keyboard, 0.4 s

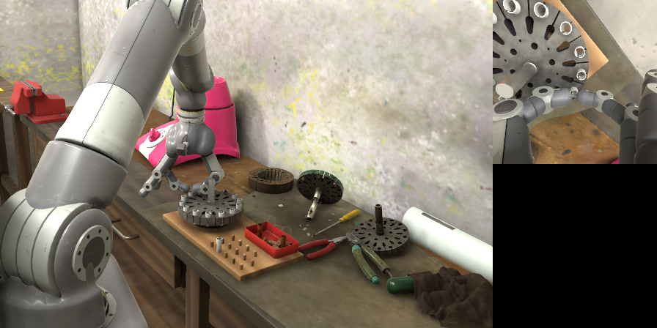R -108 548 1252, 0 100 0, -98 0 19, 5, tips 0 -16 158, 30 106 172, 0 12 160, -30 96 176. Camera 611, 2 35 94, 100 -5 0

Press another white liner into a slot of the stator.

> r6 z5 thumb 0 -9 3 index 0 -1 1 middle 0 11 4 ring 0 1 0
